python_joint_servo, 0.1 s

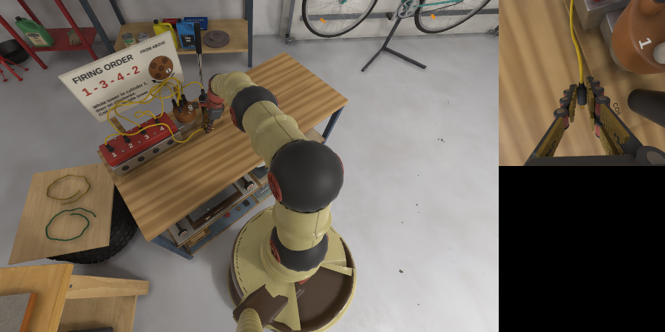R joints 17 17 81 30 24 48 75, 694 -115 68, 19 26 -95, 94 -32 10, 15. Torso joints 263. Base. Camera 31 150 956, 37 -30 -88, -62 -79 0
arm.servo_j([0.300, 0.301, 1.407, 0.524, 0.424, 0.840, 1.301])
arm.gripper.move(0.015)
torso.move(0.263)
base.move(0.000, 0.000, 0.000)

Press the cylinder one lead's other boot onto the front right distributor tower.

arm.servo_j([0.373, 0.243, 1.461, 0.531, 0.667, 0.890, 1.199])
arm.gripper.move(0.000)
